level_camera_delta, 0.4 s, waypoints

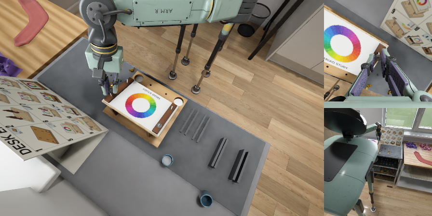R -152 440 251, -13 97 -22, -99 -12 6, 15. Base. Camera 1375, 4 92 38, 100 -5 0

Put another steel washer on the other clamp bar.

R497514498500500500498 B500500500
